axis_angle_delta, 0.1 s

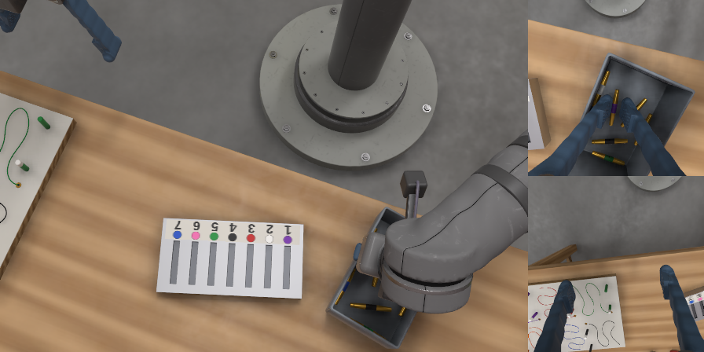R 556 -341 974, 0 0 -100, -8 100 0, 124. L 649 154 824, -14 -1 -99, -9 100 0, 12. Camera 817 35 1618, -27 -10 -96, -37 93 1

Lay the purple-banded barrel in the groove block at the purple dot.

right position: 0.0 0.0 0.0
left position: 0.0 0.0 -0.9; rotation: -0.17 -0.98 -0.07 0.2
